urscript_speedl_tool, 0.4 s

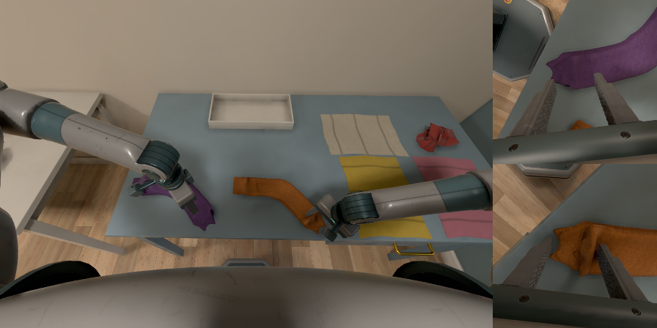R 262 744 207, -10 99 14, -63 -17 76, 71. L -190 626 239, 1 100 0, -63 0 78, 60. Base. Head 0 58. Camera 1585, 0 85 53, 100 0 0

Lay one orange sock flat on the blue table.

speedl(in_tool([-0.001, -0.001, 0.012, 0.20, 0.03, 0.00]), a=5) # right
rq_move(114) # right
speedl(in_tool([0.000, 0.000, 0.000, 0.00, 0.00, 0.00]), a=5) # left
rq_move(136) # left
set_base([0.000, 0.000, 0.000])
set_head([0.00, 0.00])
